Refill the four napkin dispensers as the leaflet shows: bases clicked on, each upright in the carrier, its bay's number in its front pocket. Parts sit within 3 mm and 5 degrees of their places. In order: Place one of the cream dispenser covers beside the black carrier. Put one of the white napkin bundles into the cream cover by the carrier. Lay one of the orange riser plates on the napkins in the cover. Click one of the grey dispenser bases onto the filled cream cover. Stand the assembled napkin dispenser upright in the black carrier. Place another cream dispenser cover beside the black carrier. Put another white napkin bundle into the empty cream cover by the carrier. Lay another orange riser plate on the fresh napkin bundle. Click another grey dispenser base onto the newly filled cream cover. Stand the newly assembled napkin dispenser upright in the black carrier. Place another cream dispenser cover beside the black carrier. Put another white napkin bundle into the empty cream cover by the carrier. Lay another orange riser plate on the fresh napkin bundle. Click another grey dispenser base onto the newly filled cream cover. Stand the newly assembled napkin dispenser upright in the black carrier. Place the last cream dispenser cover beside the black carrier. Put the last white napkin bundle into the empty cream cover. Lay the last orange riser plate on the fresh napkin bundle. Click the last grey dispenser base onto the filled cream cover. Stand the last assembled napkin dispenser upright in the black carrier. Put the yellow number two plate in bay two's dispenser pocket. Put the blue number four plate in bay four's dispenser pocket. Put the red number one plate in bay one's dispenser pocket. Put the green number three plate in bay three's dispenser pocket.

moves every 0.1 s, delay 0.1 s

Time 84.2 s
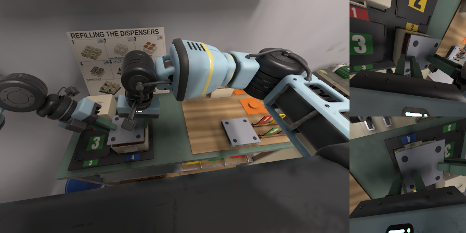C555 R469592305477597498403477490029e558544311 L446592302549587505587451510015e362540247 E492555

R496509498 L501508499496500501500
R497505499498500502500 L502506500
R499503501 L504503501
R500501503 L505502503
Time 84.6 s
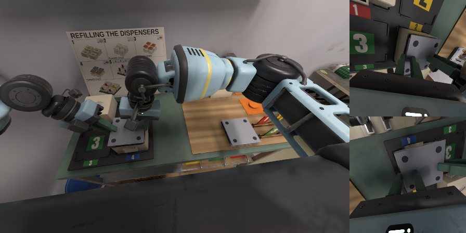C555 R469595305475597493404475491029e559547311 L445595301547588501588453513015e363540248 E492555

R500501502502500500500 L505503503502500498500
R498501500503500499500 L503505501503500496500
R496501498503500499500 L501505499503500496500
R497502498503500499500 L501504498503500497500
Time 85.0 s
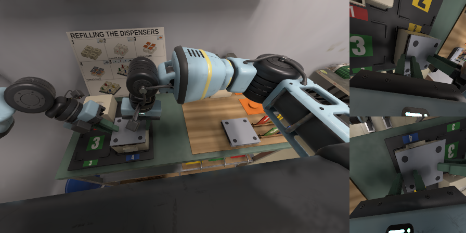C555 R470596306477597495403476490029e559547311 L446597302549587503587451512015e363541248 E492555

R501502499 L497502497502500499500
R505501500500500502500 L493502497501500501500
R505505501 L494505498
R502509501 L498508499
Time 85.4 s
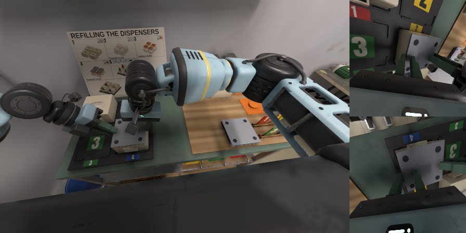C555 R470597305477597498403477490028e559547311 L444598301550587505586450510014e361542245 E492555

R500509501500500501500 L499509500
R500508501 L499509500
hold
R500506500 L500507500
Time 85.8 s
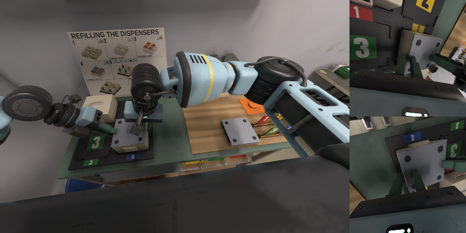C555 R471599306475597498404475490028e561548311 L444599302550586506586449510015e361543245 E492555

R499498498500500498500 L499499501
R497489494500500496537 L497489504499500501540
R490484482501500492500 L491474512500500497540e500490500
R485485469502500489500 L485464520501500494540
